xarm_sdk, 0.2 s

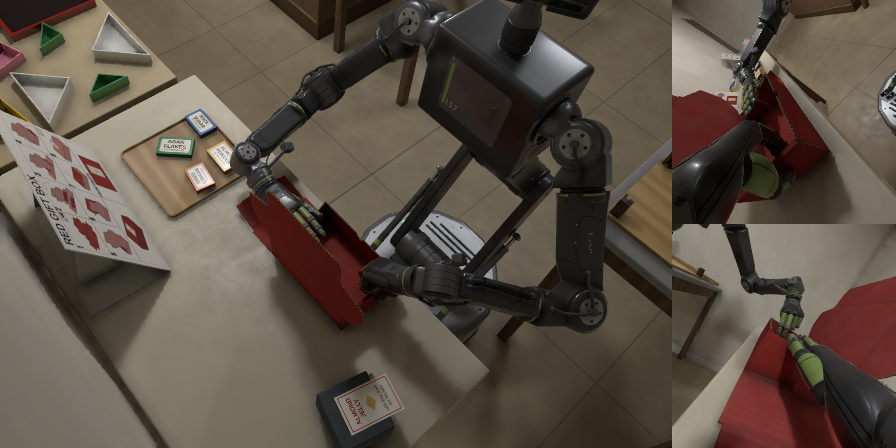R 451 -117 4, -6 57 -82, 8 82 57, 27, tips 49 106 75, 26 143 97, 4 153 102, -18 145 97, -40 123 85. L 441 120 45, 27 -3 -96, 0 100 -3, 15, tips 15 -33 123, 24 -64 125, 6 -63 125, -10 -42 59, -22 -41 53. Base. Camera 881 418 1171, -37 -37 -85, -76 65 5
right.set_servo_cartesian([451.4, -117.2, 3.8, 145.1, -5.6, 178.4])
right.set_gripper_position(243)
right.move_thumb(49.3, 105.9, 74.5)
right.move_index(26.3, 143.4, 96.7)
right.move_middle(4.3, 153.4, 102.0)
right.move_ring(-17.7, 144.9, 97.2)
right.move_little(-39.7, 122.7, 85.2)
left.set_servo_cartesian([441.0, 119.8, 45.2, -178.2, 15.5, -179.6])
left.set_gripper_position(136)
left.move_thumb(15.1, -33.3, 123.5)
left.move_index(23.6, -64.3, 125.3)
left.move_middle(6.4, -63.0, 125.3)
left.move_ring(-10.1, -41.8, 59.2)
left.move_little(-21.8, -40.8, 53.5)
base.move(0.0, 0.0, 0.0)

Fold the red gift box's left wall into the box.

right.set_servo_cartesian([448.6, -118.4, -13.6, 146.4, -9.6, 178.0])
right.set_gripper_position(255)
right.move_thumb(50.4, 104.3, 76.2)
right.move_index(26.3, 143.5, 96.5)
right.move_middle(4.0, 153.2, 101.7)
right.move_ring(-17.7, 144.3, 97.9)
right.move_little(-43.7, 115.1, 92.6)
left.set_servo_cartesian([441.8, 119.7, 44.7, -175.6, 15.4, -179.6])
left.set_gripper_position(4)
left.move_thumb(18.2, -58.3, 112.9)
left.move_index(21.6, -50.0, 120.6)
left.move_middle(5.4, -47.6, 118.1)
left.move_ring(-10.6, -41.7, 58.7)
left.move_little(-21.6, -41.0, 53.3)
base.move(0.0, -0.1, 0.0)
